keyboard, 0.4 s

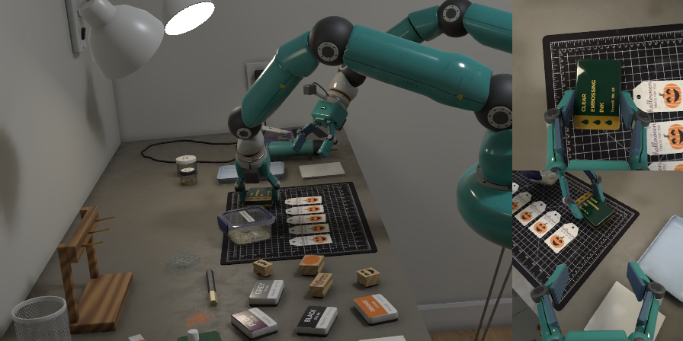R 79 550 2003, -55 69 -47, -65 0 76, 82. L -47 610 1872, 6 87 49, 99 1 -13, 63. Camera 1383, -3 28 96, 100 9 0

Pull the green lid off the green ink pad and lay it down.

R> a1 f1 s1 L> d17 r7 w28 k1 e19 x3
